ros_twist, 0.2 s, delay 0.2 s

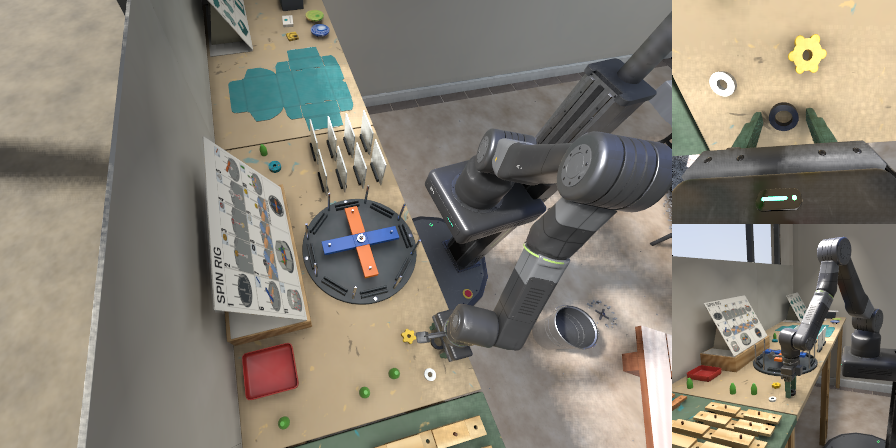R 368 374 14, 0 0 -100, -8 -100 0, 62. Base. Camera 692 405 917, -17 -45 -88, -95 31 2

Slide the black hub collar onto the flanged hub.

twist: {linear: {x: 0.000, y: 0.000, z: 0.000}, angular: {x: 0.00, y: 0.00, z: 0.00}}
gripper: {position: 0.029}
cmd_vel: {linear: {x: 0.000, y: 0.000}, angular: {z: 0.00}}
